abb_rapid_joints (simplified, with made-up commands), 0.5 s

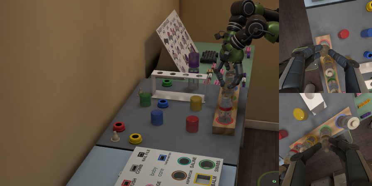R joints -38 0 110 18 -74 153, 401 72 187, 0 0 -100, -42 -91 0, 16, tips 0 -17 145, 12 16 147, -12 15 147. L joints 1 -23 129 -2 -63 158, 395 265 193, 8 26 -96, 96 -26 1, 14, tips 0 15 145, 12 -16 146, -12 -18 146. Torso joints 765. Base. Camera 280 1614 831, 29 -85 -45, -95 -30 -5
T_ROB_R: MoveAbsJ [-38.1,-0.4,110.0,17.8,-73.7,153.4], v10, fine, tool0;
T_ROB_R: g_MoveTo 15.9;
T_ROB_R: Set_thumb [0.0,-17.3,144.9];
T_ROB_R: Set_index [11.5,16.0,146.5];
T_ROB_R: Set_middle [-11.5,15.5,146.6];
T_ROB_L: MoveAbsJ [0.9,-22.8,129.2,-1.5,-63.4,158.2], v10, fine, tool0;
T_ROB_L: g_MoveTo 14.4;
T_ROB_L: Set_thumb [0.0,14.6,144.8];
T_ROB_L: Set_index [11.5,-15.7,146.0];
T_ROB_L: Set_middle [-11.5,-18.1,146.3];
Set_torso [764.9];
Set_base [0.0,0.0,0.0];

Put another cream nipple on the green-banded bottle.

T_ROB_R: MoveAbsJ [-38.2,-0.3,109.9,17.7,-73.6,153.5], v10, fine, tool0;
T_ROB_R: g_MoveTo 1.0;
T_ROB_R: Set_thumb [0.0,-11.9,143.5];
T_ROB_R: Set_index [11.5,10.7,144.9];
T_ROB_R: Set_middle [-11.5,9.9,144.6];
T_ROB_L: MoveAbsJ [1.0,-22.6,128.5,-1.3,-63.4,158.2], v10, fine, tool0;
T_ROB_L: g_MoveTo 0.3;
T_ROB_L: Set_thumb [0.0,8.8,143.1];
T_ROB_L: Set_index [11.5,-10.2,144.0];
T_ROB_L: Set_middle [-11.5,-11.8,144.3];
